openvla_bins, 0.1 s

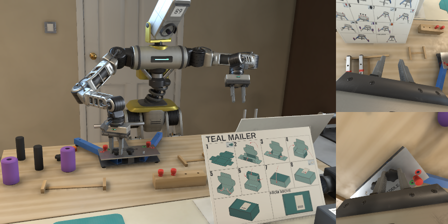R -219 166 1548, -3 95 29, -97 -10 21, 29. L 329 -57 1703, 0 94 -33, -100 -2 -5, 36. Base. Camera 670, 4 -96 -28

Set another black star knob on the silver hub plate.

128 128 128 126 171 140 45 128 128 128 128 128 128 84 128 128 128
